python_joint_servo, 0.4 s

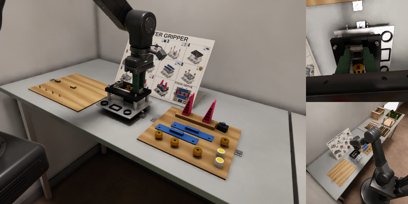R joints 22 42 87 0 50 81, 499 -243 99, 0 1 -100, -97 23 0, 23. Torso joints 485. Base. Camera -116 -477 399, 85 24 -47, 31 -95 7
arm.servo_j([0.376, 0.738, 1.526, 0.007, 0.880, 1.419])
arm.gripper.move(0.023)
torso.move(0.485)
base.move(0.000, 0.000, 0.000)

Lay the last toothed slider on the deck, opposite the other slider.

arm.servo_j([0.376, 0.739, 1.525, 0.008, 0.881, 1.417])
arm.gripper.move(0.038)
